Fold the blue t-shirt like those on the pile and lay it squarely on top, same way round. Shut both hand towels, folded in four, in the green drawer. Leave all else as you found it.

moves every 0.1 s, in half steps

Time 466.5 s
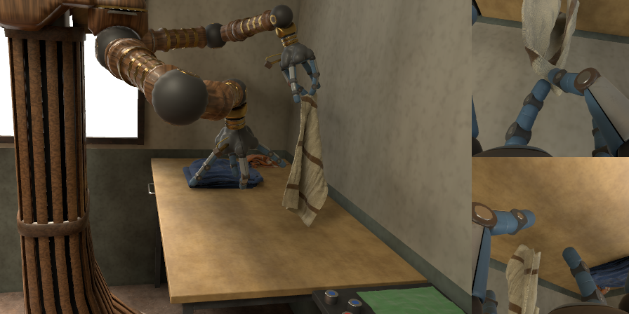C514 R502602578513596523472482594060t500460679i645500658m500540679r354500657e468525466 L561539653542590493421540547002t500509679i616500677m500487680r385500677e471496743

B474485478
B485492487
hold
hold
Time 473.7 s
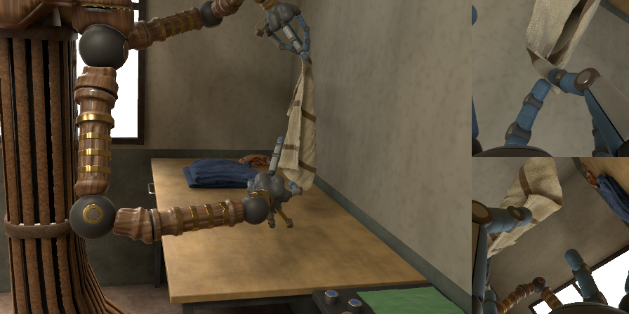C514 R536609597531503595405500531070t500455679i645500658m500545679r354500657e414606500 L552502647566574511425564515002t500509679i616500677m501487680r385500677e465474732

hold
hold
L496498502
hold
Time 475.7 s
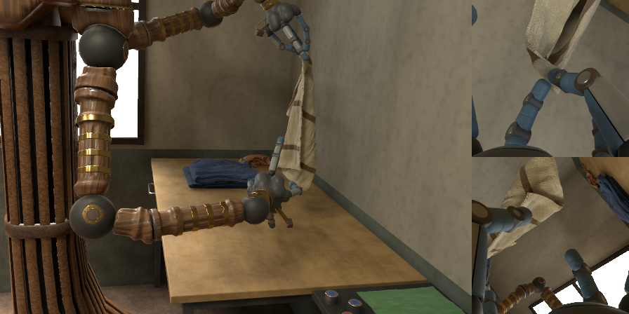C514 R536609597531503595405500531070t500455679i645500658m500545679r354500657e414606500 L552502647566574511425564515002t500509679i616500677m501487680r385500677e465474732

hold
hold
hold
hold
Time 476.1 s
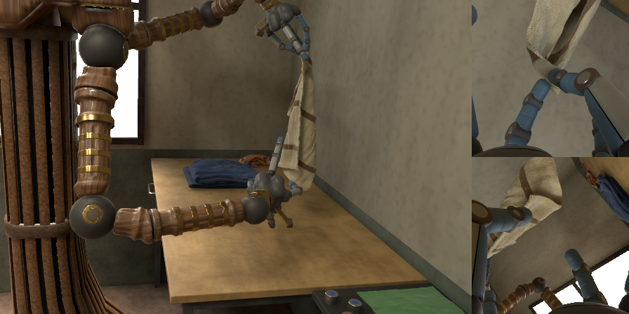C514 R536609597531503595405500531070t500455679i645500658m500545679r354500657e414606500 L552502647566574511425564515002t500509679i616500677m501487680r385500677e465474732

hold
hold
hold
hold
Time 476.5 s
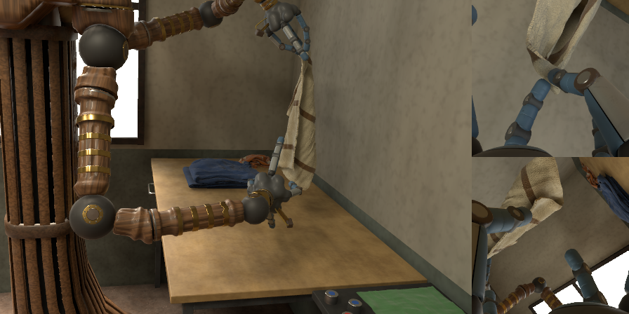C514 R536609597531503595405500531070t500455679i645500658m500545679r354500657e414606500 L552502647566574511425564515002t500509679i616500677m501487680r385500677e465474732

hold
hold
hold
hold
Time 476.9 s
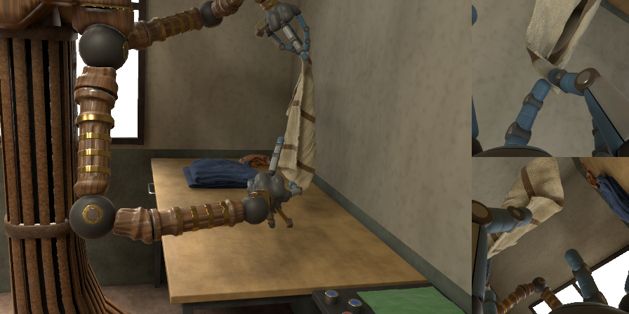C514 R536609597531503595405500531070t500455679i645500658m500545679r354500657e414606500 L552502647566574511425564515002t500509679i616500677m501487680r385500677e465474732

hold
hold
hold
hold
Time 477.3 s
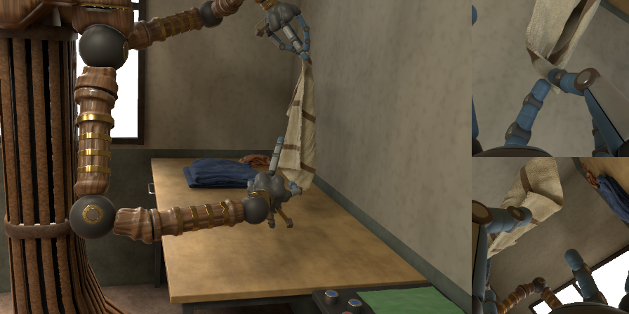C514 R536609597531503595405500531070t500455679i645500658m500545679r354500657e414606500 L552502647566574511425564515002t500509679i616500677m501487680r385500677e465474732

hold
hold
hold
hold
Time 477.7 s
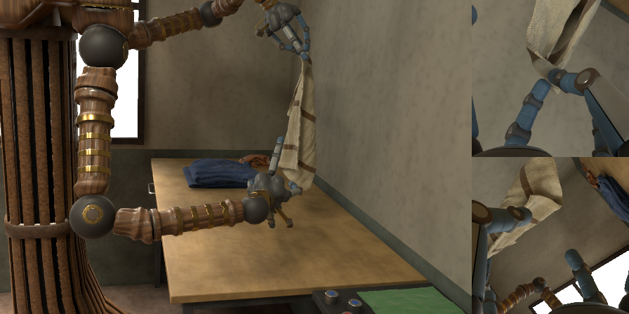C514 R536609597531503595405500531070t500455679i645500658m500545679r354500657e414606500 L552502647566574511425564515002t500509679i616500677m501487680r385500677e465474732

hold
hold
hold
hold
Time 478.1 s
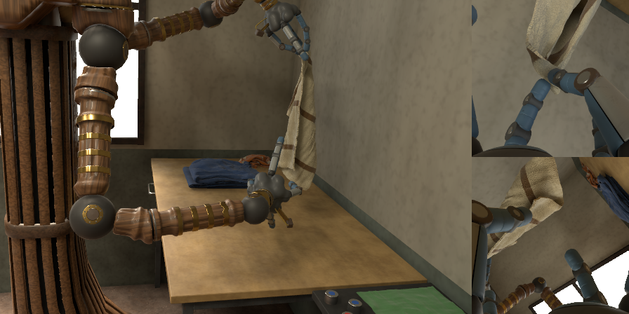C514 R536609597531503595405500531070t500455679i645500658m500545679r354500657e414606500 L552502647566574511425564515002t500509679i616500677m501487680r385500677e465474732

R500498503
R505498506497500500500
R508498510
R509498511497500500500
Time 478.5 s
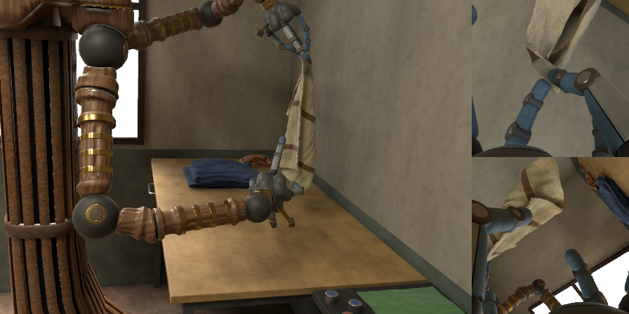C514 R538609598531505595405500531070t500455679i645500658m500545679r354500657e416606500 L552502647566574511425564515002t500509679i616500677m501487680r385500677e465474732

R509498511
R509496511497500500500
R509498511
R509498511497500500500
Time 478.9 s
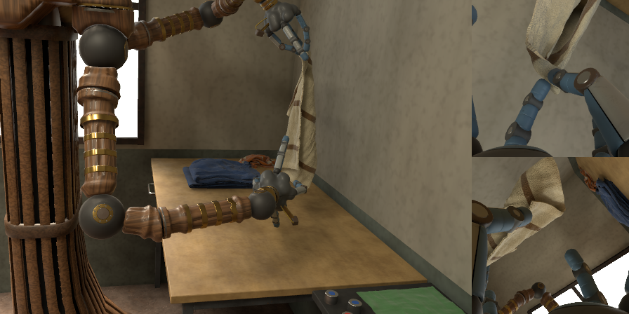C514 R540609601530506595405500530070t500455679i645500658m500545679r354500657e419605500 L552502647566574511425564515002t500509679i616500677m501487680r385500677e465474732

R510498510497502500500
R509498509497502500500
R506498509
R506498509497500500500
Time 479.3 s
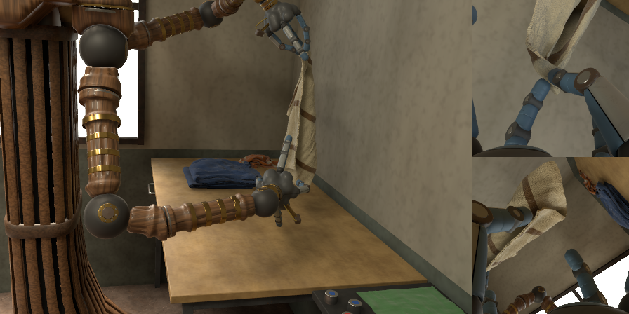C514 R543609602531508595405500531070t500455679i645500658m500545679r354500657e422605500 L552502647566574511425564515002t500509679i616500677m501487680r385500677e465474732

hold
hold
hold
hold
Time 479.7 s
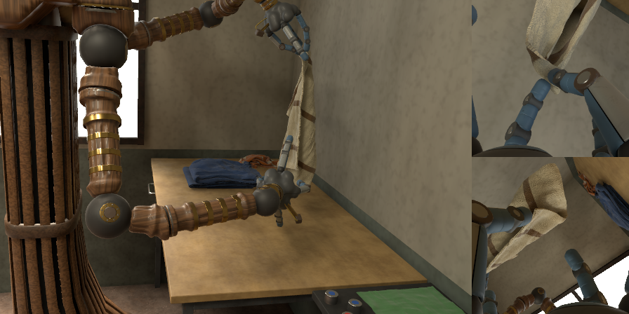C514 R543609603531509595405500531070t500455679i645500658m500545679r354500657e423605500 L552502647566574511425564515002t500509679i616500677m501487680r385500677e465474732

hold
hold
hold
hold
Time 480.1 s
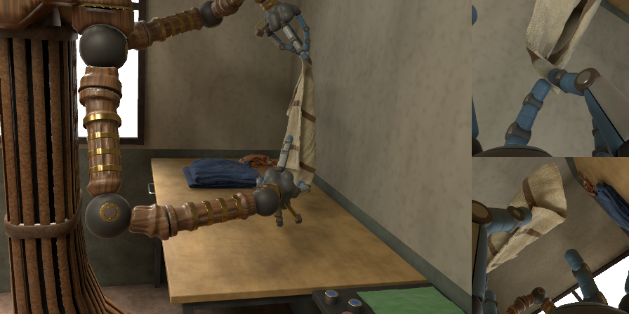C514 R543609603531509595405500531070t500455679i645500658m500545679r354500657e423605500 L552502647566574511425564515002t500509679i616500677m501487680r385500677e465474732

hold
hold
hold
hold
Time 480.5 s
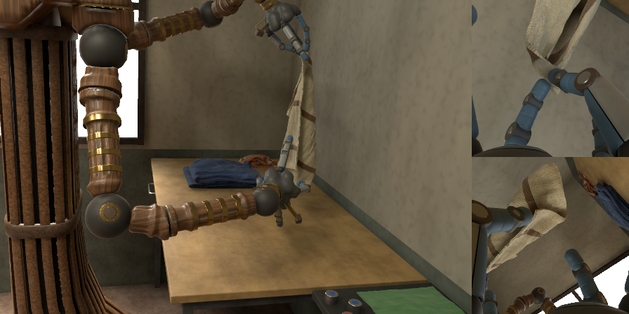C514 R543609603531509595405500531070t500455679i645500658m500545679r354500657e423605500 L552502647566574511425564515002t500509679i616500677m501487680r385500677e465474732

hold
hold
hold
R503496502500496503500t500502500m500498500
R508496503499492504500t500505500m500495500
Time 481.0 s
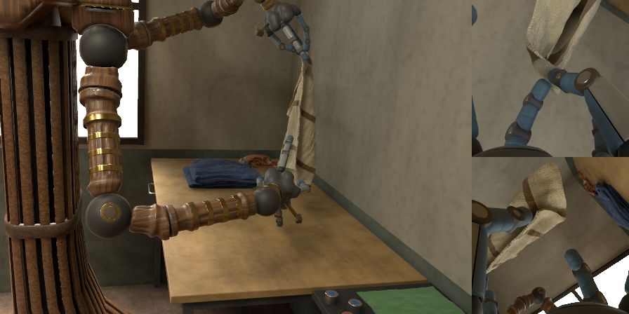C514 R544609603530509595405499530070t500455679i645500658m500544679r354500657e425604499 L552502647566574511425564515002t500509679i616500677m501487680r385500677e465474732

R508496503499490504500t500505500
R510494502499490504500t500505500m500495500
R510492502499488504500t500505500m500495500e548480490
R509492504499488504500t500502500m500498500e550478491
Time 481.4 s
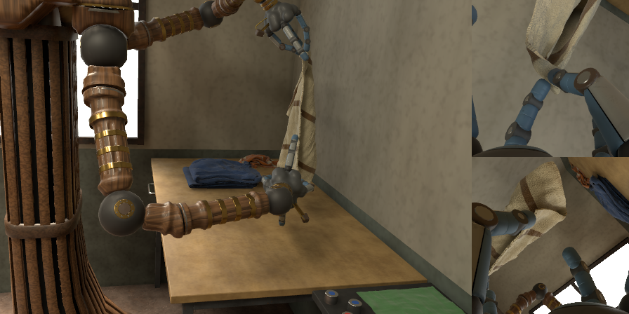C514 R546608603523510597403496523059t500461679i645500658m500539679r354500657e433601497 L552502647566574511425564515002t500509679i616500677m501487680r385500677e465474732

R512492504499488504500t500503499i499500500m500495498r501500502e549480496
R512492504501488506500t500502500i501500499m500498500r499500500e553480498
R514494505501488506500t500502499i501500499m500496499r501500501
R514494505499486504500t500504498i501500499m500494498r504500504
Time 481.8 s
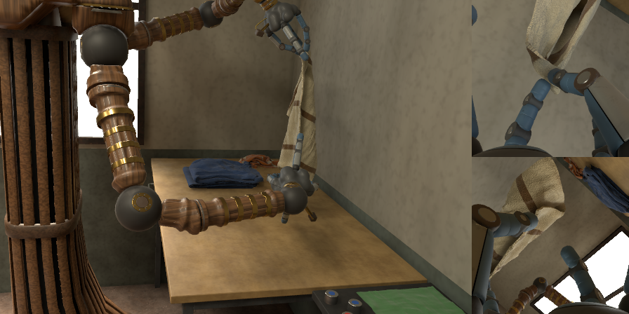C514 R549607604511511599401491512051t500465678i643500660m500535678r353500657e443597496 L552502647566574511425564515002t500509679i616500677m501487680r385500677e465474732

R514492505499486504500t500501500i503500497m500500501r501500500
R515492503500486507500t500501500i502500498m500498499r498500498
R512492504500486507500t500503499i500500499m500495498r501500500
R514492505499486504500t500499501i505500496m500502501r498500498
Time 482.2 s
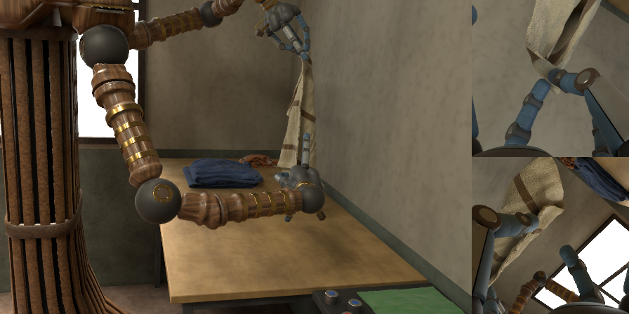C514 R552606604500511599401487501045t500467678i641500662m500532677r356500659e455591497 L552502647566574511425564515002t500509679i616500677m501487680r385500677e465474732

R515492503499486504500i505500496
R515492503498486506500
R514492505498488506500i504500496r498500499e548482526
R514492505499488504500e545488534
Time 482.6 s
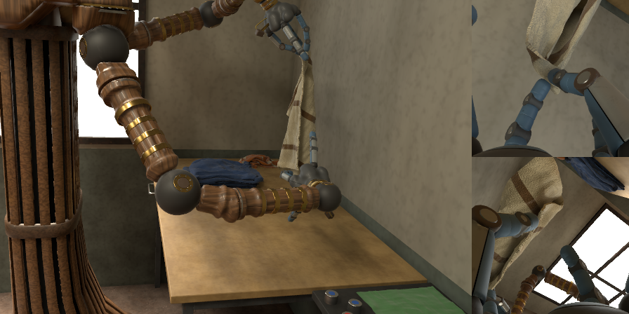C514 R556604605489512599402482491050t500466679i645500658m500535679r354500657e465586501 L552502647566574511425564515002t500509679i616500677m501487680r385500677e465474732

R511494505501488506500e546486532 L496498502498500499500
R511494505501488506500e545482529
R509494504499488504500e543482533
R509492504499490504500e541482531
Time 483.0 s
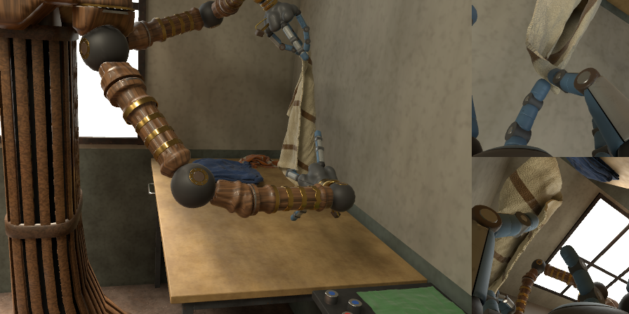C514 R559604605479511597404478482050t500466679i646500657m500535679r354500657e474583507 L552502647566574510425565514002t500509679i616500677m501487680r385500677e465474733

R509494504499490504500e541480529
R508496503498490503500e539476525
R503494502
hold
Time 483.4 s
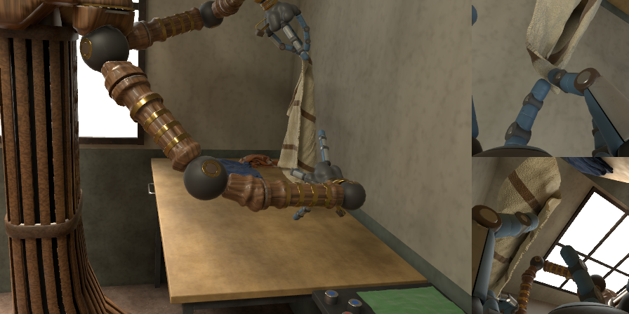C514 R561603606473511596406476476050t500466679i646500657m500535679r354500657e480580510 L552502647566574510425565514002t500509679i616500677m501487680r385500677e465474733

hold
hold
hold
hold
hold
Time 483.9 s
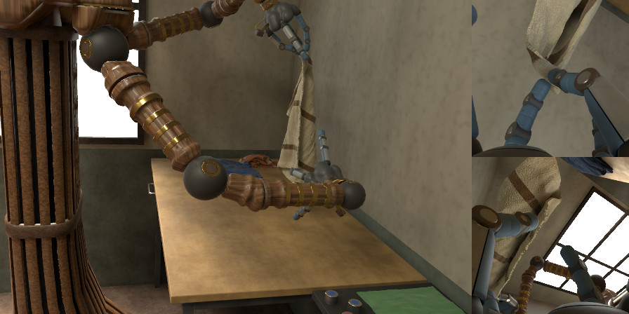C514 R561603606473511596406476476050t500466679i646500657m500535679r354500657e480580510 L552502647566574510425565514002t500509679i616500677m501487680r385500677e465474733

hold
R496498502
hold
hold
R494496508t500503500m500497500
